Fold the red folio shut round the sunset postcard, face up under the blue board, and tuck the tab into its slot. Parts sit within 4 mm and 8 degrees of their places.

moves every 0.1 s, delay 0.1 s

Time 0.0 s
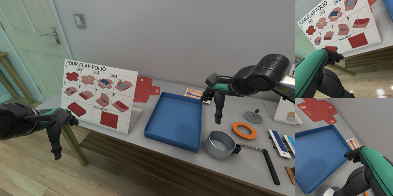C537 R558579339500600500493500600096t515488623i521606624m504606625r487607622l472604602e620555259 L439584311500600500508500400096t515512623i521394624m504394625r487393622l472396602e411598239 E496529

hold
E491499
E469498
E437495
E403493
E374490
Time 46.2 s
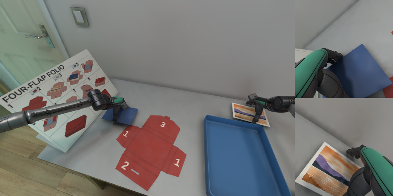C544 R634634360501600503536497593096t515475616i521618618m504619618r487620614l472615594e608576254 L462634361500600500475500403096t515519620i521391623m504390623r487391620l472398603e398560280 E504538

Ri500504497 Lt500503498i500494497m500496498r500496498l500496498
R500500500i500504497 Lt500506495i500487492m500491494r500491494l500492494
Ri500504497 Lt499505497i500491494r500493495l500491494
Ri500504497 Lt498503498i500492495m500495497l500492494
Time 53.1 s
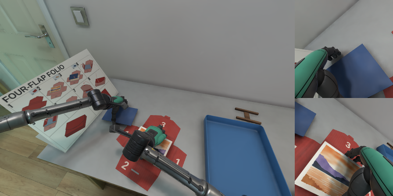C544 R503633317501600502551497586096t515478617i521607623m504613621r488606622l472603603e562602251 L462634361500600500475500403096t515525615i521381616m504380618r487380613l472384593e398560280 E504538

hold
hold
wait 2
Rt500501500i500499500
Rt500499500i500499500r500500501
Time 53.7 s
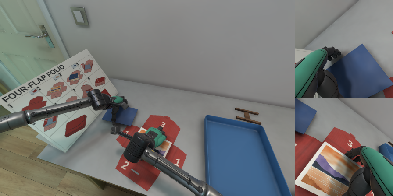C544 R503635317501600503551497586096t516478617i521607623m504613621r488606621l472603603e562602251 L462634361500600500475500403096t515525615i521381616m504380618r487380613l472384593e398560280 E504538

Rt500499499i500501499m500501499r500501500l500501500
Rt500498499i500502499m500502499r500502499l500501499
Rt500497499i500503499m500503498r500503498l500503498
Rt500495497i500509495m500506496r500508495l500507495
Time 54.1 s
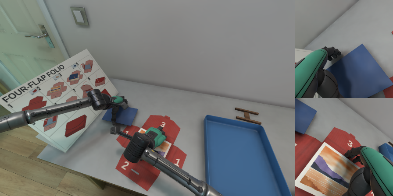C544 R503635317501600503551497586096t516477617i521608623m504613620r488607622l472602603e562602251 L462634361500600500475500403096t515525615i521381616m504380618r487380613l472384593e398560280 E504538

Rt500497498i500510493r500511493l500513491
Rt499499499m500504498r500511493l500511492
Rt499501501i500505497
Rl499505496
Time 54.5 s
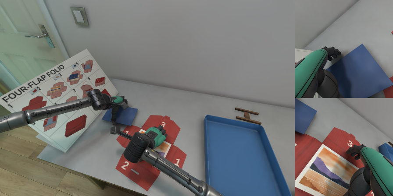C544 R503635317501600503551497586096t516473614i521618616m504619617r488618615l473612597e562602251 L462634361500600500475500403096t515525615i521381616m504380618r487380613l472384593e398560280 E504538

hold
hold
R501486500t500500499l500501499 L499502498502499500500
R504474501500499500500e504496508 L499504497503499500500
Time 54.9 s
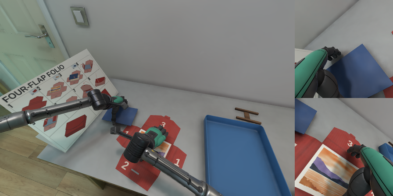C544 R503635317501600502551497586096t515474615i521620616m504620617r488621613l472617593e562602251 L462634362500600500475500403096t515525615i521381616m504380618r487380613l472384593e398560280 E504538

R516472505500498500500e513495508 L499504497
R529481510499498500500e523495504 L500502499501500500500
R538488513499498500500e528495500
R541491515499498500500e530494498
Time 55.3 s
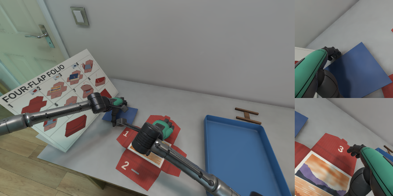C544 R511625320501600502549498587096t515474615i521620616m504620617r488621613l472616593e567600253 L462635361500600503475503403096t515525615i521381616m504380618r487380613l472384593e397561279 E504538

R541492514e530493497
R541492514500498500500
R541491514500498500500
R541492514499498500500
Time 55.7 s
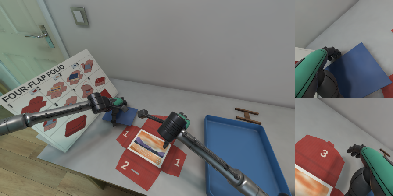C544 R528622326501600501546498589096t514474615i521620616m504620617r488621613l472616593e579597252 L462635361501600503475503403096t515525615i521381616m504380618r487380613l472384593e397561279 E504538

R541492514499498500500
R541492514
R541492514500498500500
R538492513e524487496
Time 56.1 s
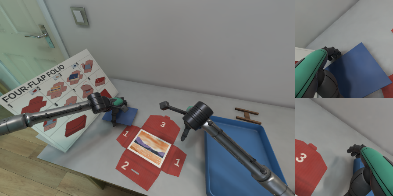C544 R544619331500600500544500590096t514474615i521620616m504620617r488621613l472616593e590593250 L462635361500600503475503403096t515525615i521381616m504380618r487380613l472384593e397561279 E504538

R525495509500499500500
hold
hold
R499499499
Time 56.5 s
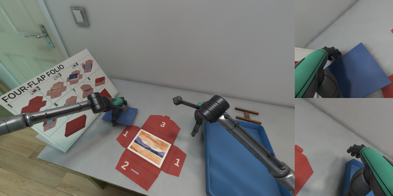C544 R553617334500600500542500591096t514474615i521620616m504620617r488621613l472616593e596590249 L462635361500600503475503403096t515525615i521381616m504380618r487380613l472384593e397561279 E504538

Lt500498502i500505503m500504502r500502502l500502502
Lt500492505i500511506m500509505r500508505l500507506
Lt501489507i500514508m500513507r500512507l500511508
Lt501490506i500509505m500512506r500512506l500511508
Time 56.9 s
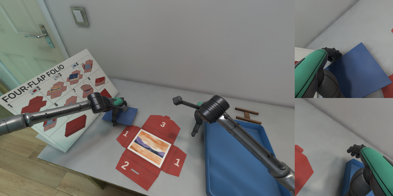C544 R553617334500600500543500590096t514474615i521620616m504620617r488621613l472616593e596590249 L462635361500600503475503403096t515521618i521388621m504386621r487385617l472388597e397561279 E504538

Lt500496503i500502502m500504503r500504503
Lt500497501i500503501m500499499l500504503
Lt500492503i500504502r500499500
Lm500499499r500501500
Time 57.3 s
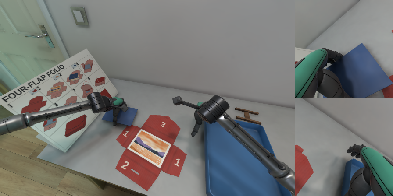C544 R553617334500600500543500590096t514474615i521620616m504620617r488621613l472616593e596590249 L462634361501600503475503403096t515519620i521391623m504391624r487391621l471397603e397561279 E504538

L500501499r500502500
Lr500501500
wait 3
R500500500
hold
L500499500
L500496500
L500493500
